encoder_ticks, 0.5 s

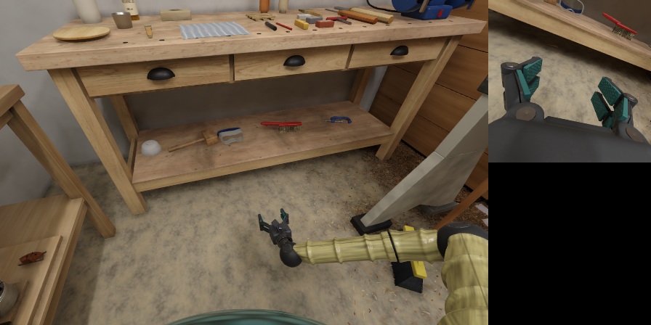R joints 57 47 70 108 -36 61 112, 710 -150 227, 93 18 -31, 21 -98 5, 96. Torso joints 236. Base. Head -2 42. Camera 134 -4 1091, 74 -3 -67, -4 -100 0
2693,2581,2845,3282,1637,2745,3326,96,236,0,0,2048,2025,2527

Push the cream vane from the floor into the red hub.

2761,2588,2828,3306,1580,2561,3345,96,236,0,0,2048,2024,2527
